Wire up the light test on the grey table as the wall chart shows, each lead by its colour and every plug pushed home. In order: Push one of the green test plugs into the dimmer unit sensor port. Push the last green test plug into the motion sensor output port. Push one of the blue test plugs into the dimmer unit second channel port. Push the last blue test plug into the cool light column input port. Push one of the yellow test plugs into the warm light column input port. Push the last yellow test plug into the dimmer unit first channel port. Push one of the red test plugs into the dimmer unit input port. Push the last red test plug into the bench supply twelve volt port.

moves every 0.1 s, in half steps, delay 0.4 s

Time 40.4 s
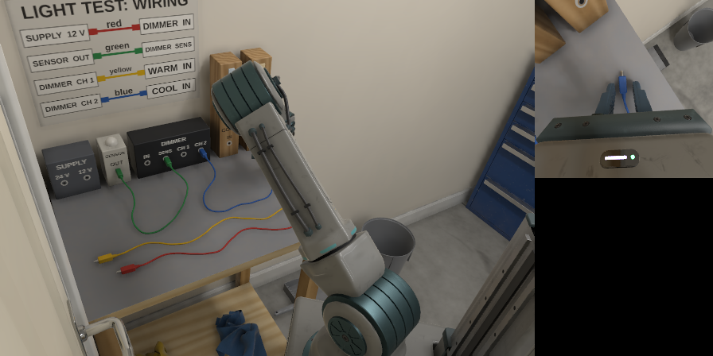C539 R521691498500592539600500499028e500586405

hold
hold
R500502500
R498500501499500498472
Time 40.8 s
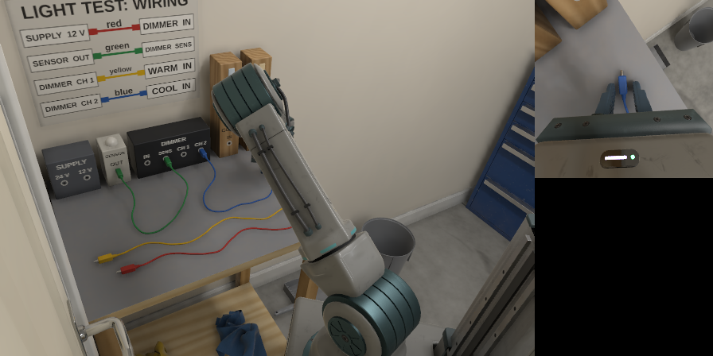C539 R521693498500592540600500499028e501587406

hold
R498500501500500500500
hold
R500498500
R498480501500494500500
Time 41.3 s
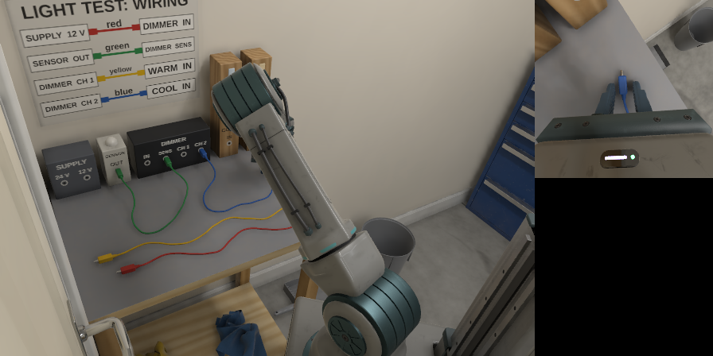C539 R520693498501592539600499499012e500587405

R492458501500486500500
R474444505500474500500
R450444509500462500500
R429462516498454501500
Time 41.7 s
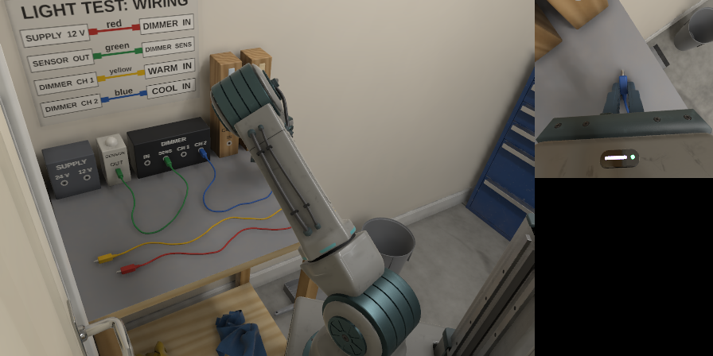C539 R520692498500592539600500499012e500586405

R417482518498452501500
R425498522500460500500
R440506521500470500500
R459512521501482502500
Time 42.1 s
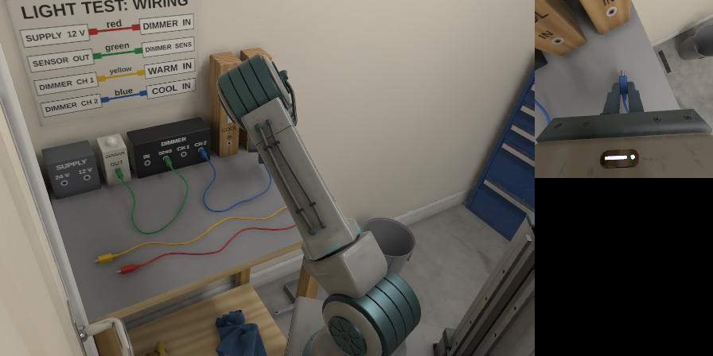C539 R513681499492592539598500521012e504581403

R473512520501492502500
R486508513
hold
hold
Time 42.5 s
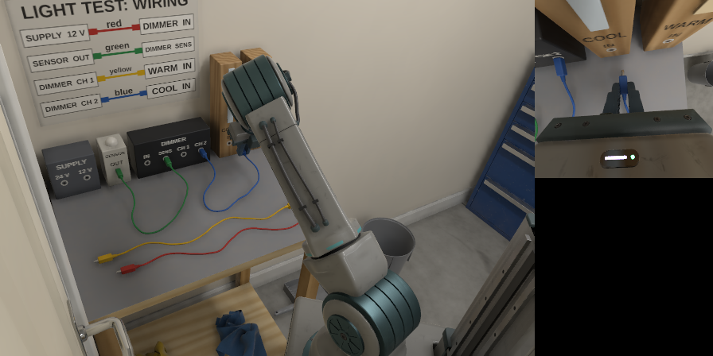C539 R499681504482592534589500546012e504585407

hold
R494498508
R488498519500498500500
R486500522
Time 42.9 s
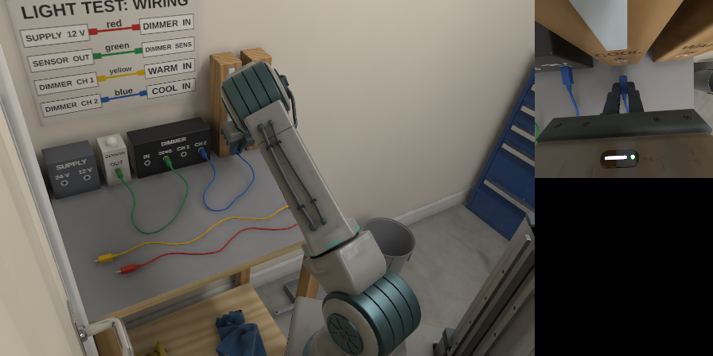C539 R496682506481592534588500548012e504587408

R488502521
R484500522
R484500527
R485500524
